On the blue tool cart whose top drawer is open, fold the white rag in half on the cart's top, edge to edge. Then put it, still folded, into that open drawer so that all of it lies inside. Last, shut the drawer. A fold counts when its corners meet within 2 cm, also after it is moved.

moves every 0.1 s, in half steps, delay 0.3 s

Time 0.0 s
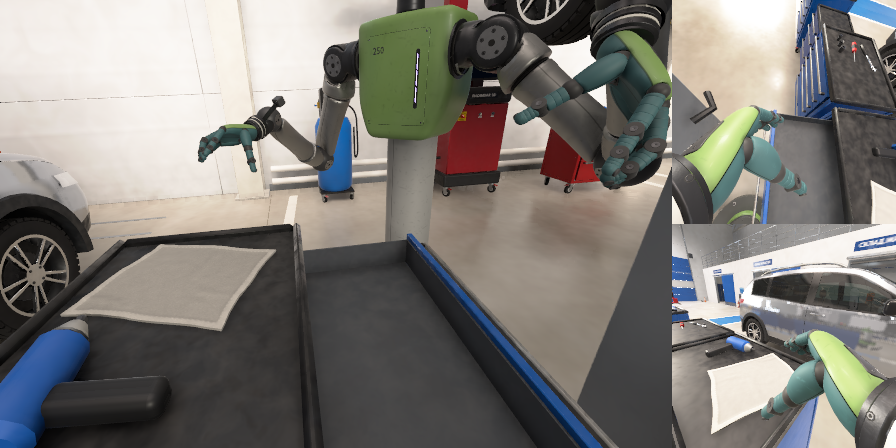C523 R434534438503567426421456457096t515488623i521606624m504606625r487607622l472604602e485559549 L566513341427568497460461583096t515512623i521394624m504394625r487393622l472396602e639535397

hold
Lm500502500
Li498500500m500519499r500511501l500502501
Li496500500m500544485r500542494l502524507
Li495500500m502555462r502563467l506554496
Lm502541456r503551448l507561468
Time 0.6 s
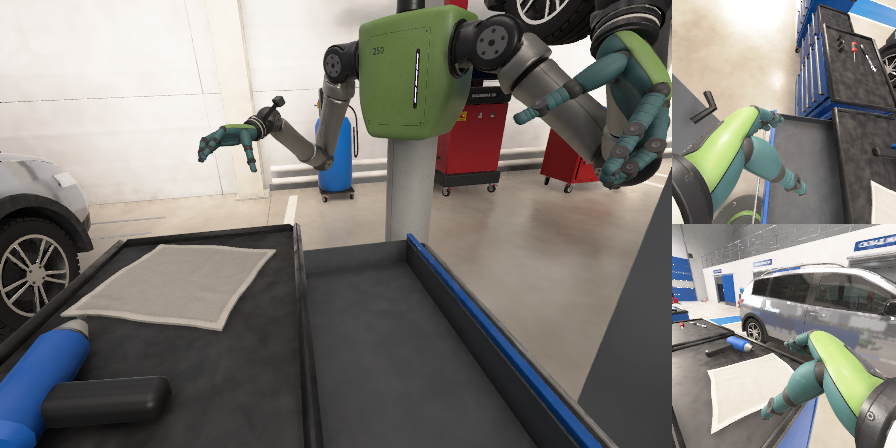C523 R434534438503567426421456457096t515488623i521606624m504606625r487607622l472604602e485559549 L566513341427568497460461583096t515512623i521394624m504399625r488396622l472396603e639535397

Li498500500m502518469l504538454
Ll502511463
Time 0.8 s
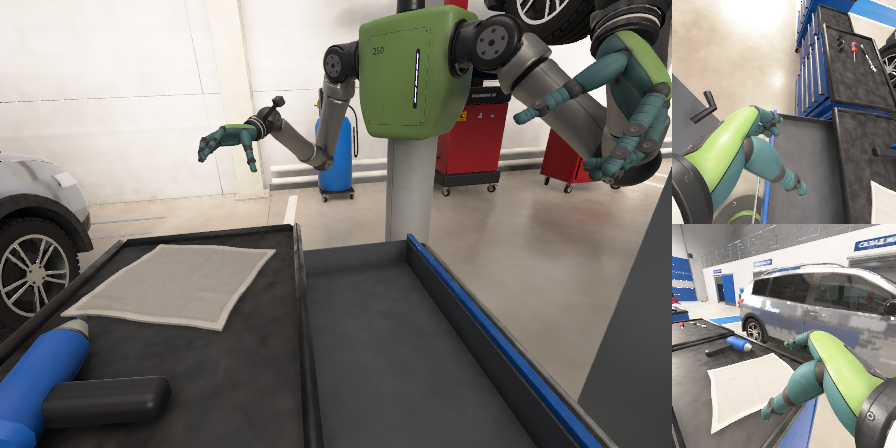C523 R434534438503567426421456457096t515488623i521606624m504606625r487607622l472604602e485559549 L566513341427568496460461583081t515512623i517394624m504439609r488437614l474423609e639535397

Lm500501494l500500484
Lm500500495r500500495l501500494
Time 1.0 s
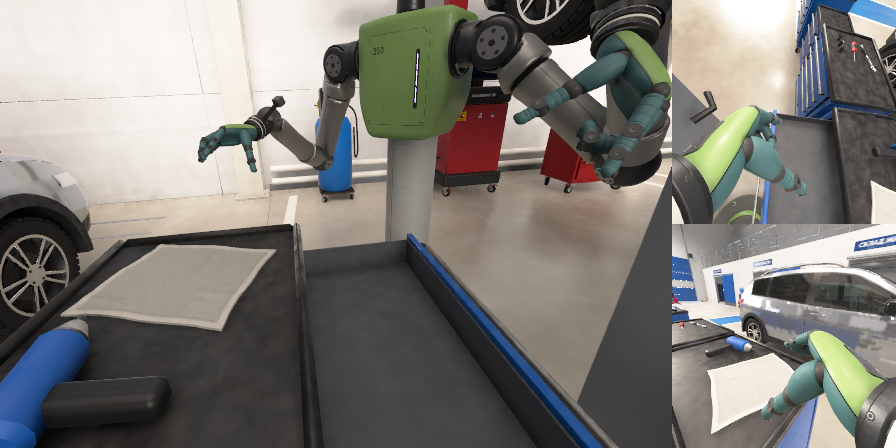C523 R434534438503567426421456457096t515488623i521606624m504606625r487607622l472604602e485559549 L566513341427568496460461583071t515512623i516396624m506456582r490460575l478462577e639535397

Rm500498500 Ll500500498
Ri498500500m500481499r500489501l500498501 Lr500499497
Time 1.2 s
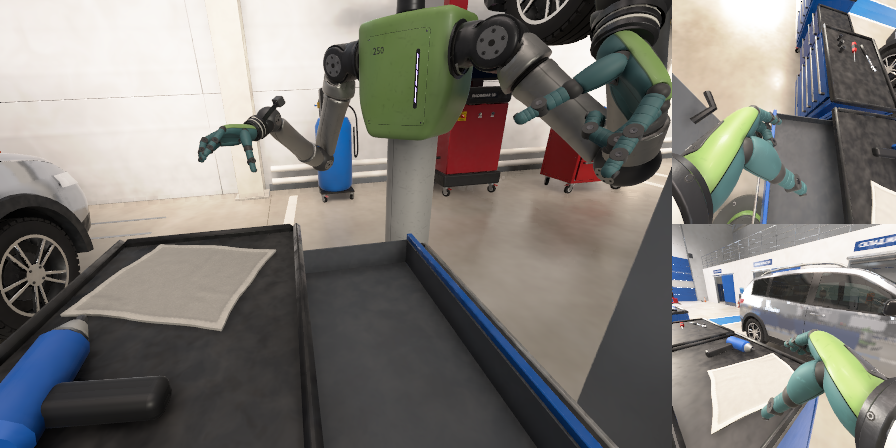C523 R434534438503567426421456457096t515488623i521606624m504606625r487607622l472604602e485559549 L566513341427568496460461583072t515512623i516395624m506456578r490460571l479461562e639535397

Ri496500500m500456485r500458494l502476507
Ri495500500m502445462r502437467l506446496
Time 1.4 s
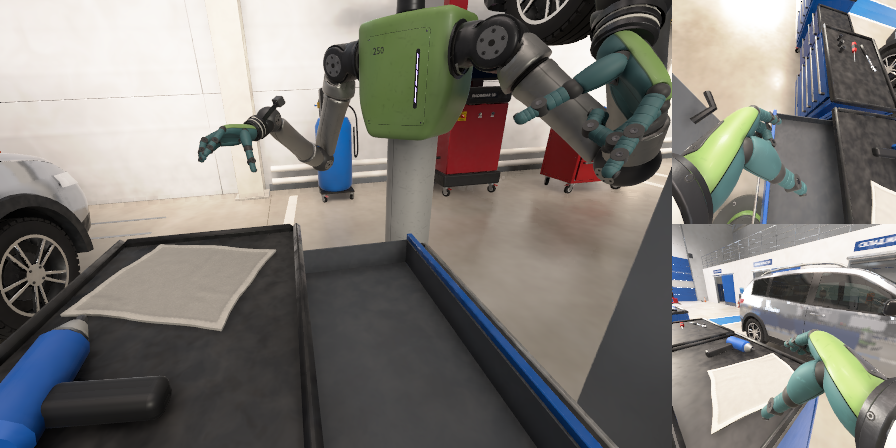C523 R434534438503567426421456457096t515488623i521606624m504606625r487607622l472604602e485559549 L566513341427568496460461583072t515512623i515394624m506456575r490460567l479461560e639535397

Rm502459456r503449447l507439468
Ri498500500m502482469r502476456l505461455
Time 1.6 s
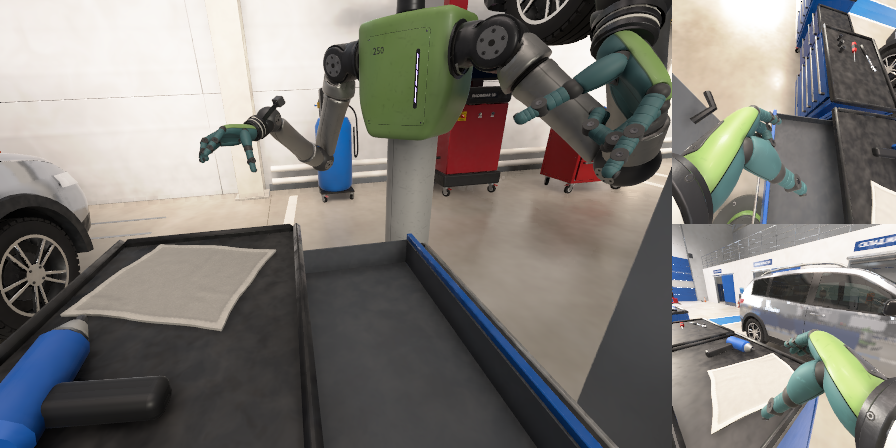C523 R434534438503567426421456457092t515488623i519606624m504584623r487590622l472598605e485558549 L566513341427568496460461583072t515512623i515394624m506456574r490460567l479461560e639535397

Rr501496479l501489465
Rm500499494l500501483
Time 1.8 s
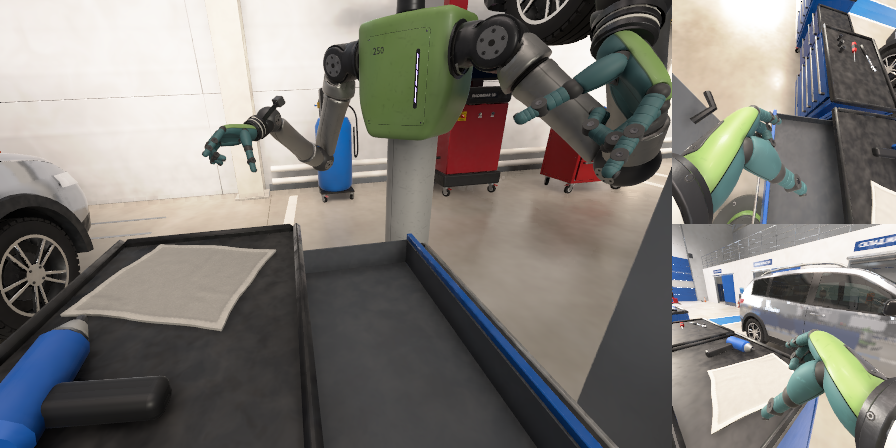C523 R434534438503567426421456457073t515488623i516605624m505548591r489543591l477550598e485558549 L566513341427568496460461583072t515512623i515394624m506456574r490460567l479461560e639535397

Ri500499500m500500495r500501495
R500502498500502500500t500506501i500494501r500501496l501500497 L493506505498502500500t500494501i500505501e510496505
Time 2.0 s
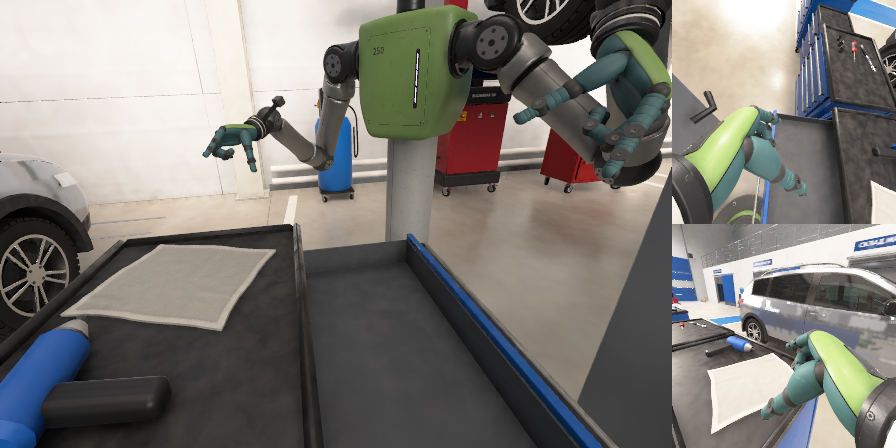C523 R434534438503567426421456457071t515488623i516605624m506544579r490539571l479538566e485559549 L566513341427568496460461583072t515512623i515394624m506456574r490460567l479461560e639535397

R499504494502504498500t500511501i500489501 L485516513496504498500t500489501i500511501e523488510
R499506488504508496500t500512501i500485501 L472530524494508495500t500489501i500511501e523492514
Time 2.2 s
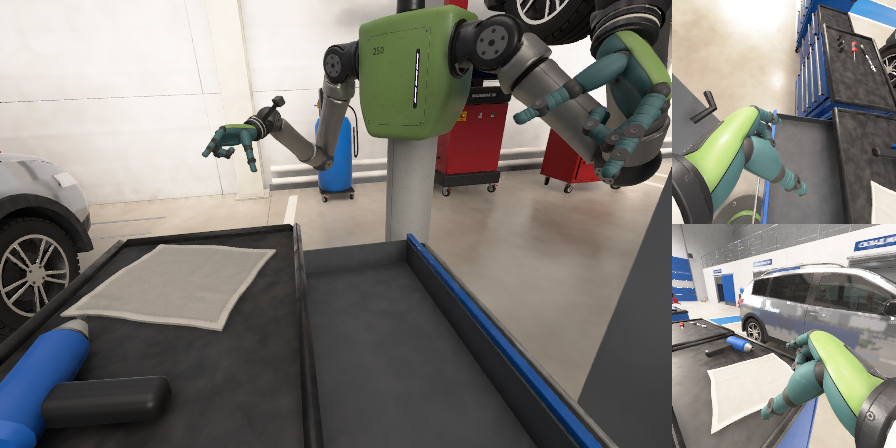C523 R434534438503567426421456457071t515488623i516605624m506544576r490539569l478539561e485559549 L566513341427568496460461583072t515512623i515394624m506456574r490460567l479461560e639535397

R498510482507512495500t500513500i500486500 L459546535491514493500t500488500i500512500e512506519
R496512478509514493500t500513500i500487500 L446558543487518491500t500487500i500514500
